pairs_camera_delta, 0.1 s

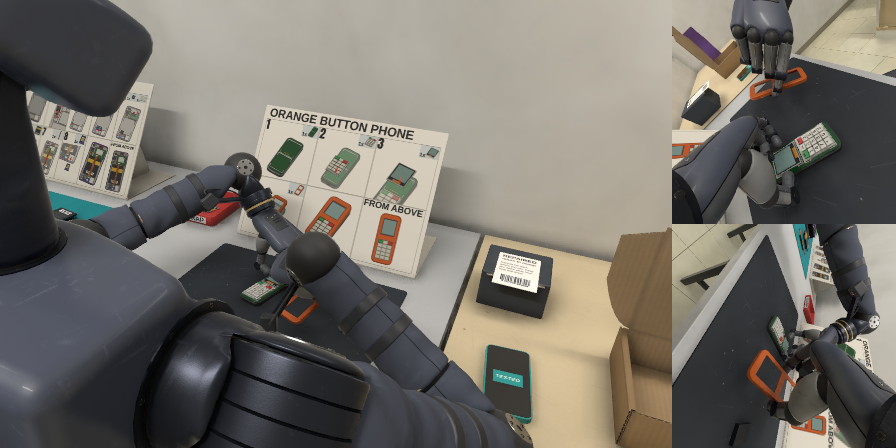R -44 120 883, 37 50 78, -75 -34 57, 27, tips 15 17 125, 14 74 125, 6 45 63, -10 43 56, -22 41 51. L -113 111 1001, -5 90 43, -81 -29 52, 23, tips 16 -20 107, 16 -73 108, 6 -44 71, -10 -40 61, -21 -39 55. Base. Camera 575, 4 -88 -47

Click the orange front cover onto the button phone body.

R: position x=+0 y=+0 z=+0 grip=-15 thumb thumb_x=+1 thumb_y=+12 thumb_z=-2 index index_x=+2 index_y=-12 index_z=-2 middle middle_x=+0 middle_y=+0 middle_z=+0 ring ring_x=+0 ring_y=+0 ring_z=+0 little little_x=+0 little_y=+0 little_z=+0 | L: position x=+0 y=-9 z=-5 grip=-1 thumb thumb_x=+0 thumb_y=-1 thumb_z=-1 index index_x=+0 index_y=+0 index_z=+0 middle middle_x=+0 middle_y=+0 middle_z=+1 ring ring_x=+0 ring_y=-1 ring_z=+2 little little_x=+0 little_y=+0 little_z=+2 | base forward=+0 left=+0 turn_left=+0.0
